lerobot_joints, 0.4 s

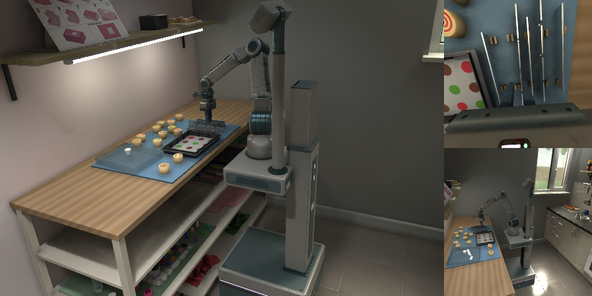R joints -107 -32 -117 116 -35 53 9, 456 -177 75, 1 1 -100, -2 -100 -1, 16. Torso joints 487. Base. Camera -559 1552 781, 44 -80 -40, -89 -46 -6
{"j1.pos": -106.6, "j2.pos": -32.2, "j3.pos": -117.4, "j4.pos": 115.9, "j5.pos": -35.4, "j6.pos": 53.4, "j7.pos": 9.3, "grip.pos": 15, "t1.pos": 487.4, "forward.pos": 0.0, "left.pos": 0.0, "turn_left.pos": 0.0}

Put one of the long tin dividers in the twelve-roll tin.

{"j1.pos": -105.8, "j2.pos": -32.5, "j3.pos": -117.7, "j4.pos": 115.5, "j5.pos": -35.6, "j6.pos": 53.7, "j7.pos": 8.7, "grip.pos": 15, "t1.pos": 487.4, "forward.pos": 0.0, "left.pos": 0.0, "turn_left.pos": 0.0}
